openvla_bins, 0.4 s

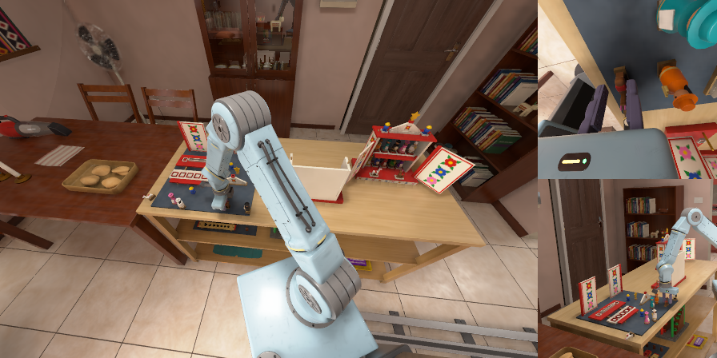R -191 101 795, 0 65 76, 12 -75 65, 28. Base. Head -19 49. Camera 709, 0 -65 -76

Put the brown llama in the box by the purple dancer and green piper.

128 133 131 128 128 128 99 128 128 128 128 128
